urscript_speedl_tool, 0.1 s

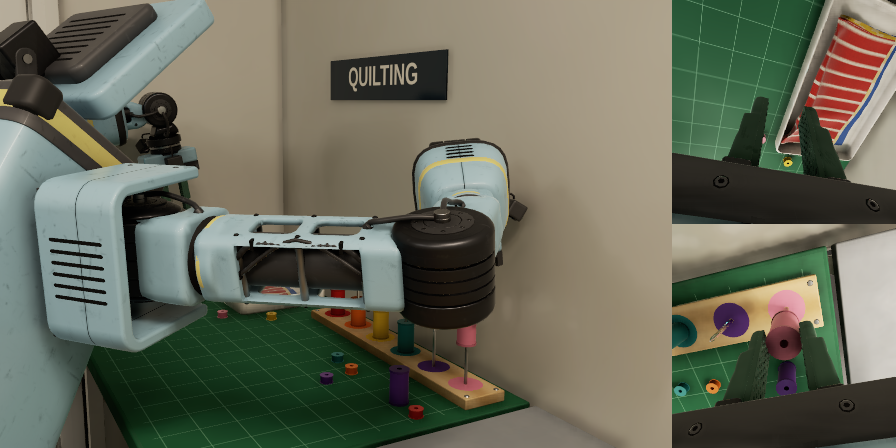R 187 291 971, 12 99 7, 48 0 -88, 27. L -331 222 1473, 14 98 10, 83 -17 53, 28. Base. Camera 418, 0 17 99, 100 0 0

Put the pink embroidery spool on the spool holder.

speedl(in_tool([-0.003, -0.001, 0.023, 0.00, 0.00, 0.00]), a=5) # right
rq_move(199) # right
speedl(in_tool([0.000, 0.000, 0.000, 0.00, 0.00, 0.00]), a=5) # left
rq_move(191) # left
set_base([0.000, 0.000, 0.00])
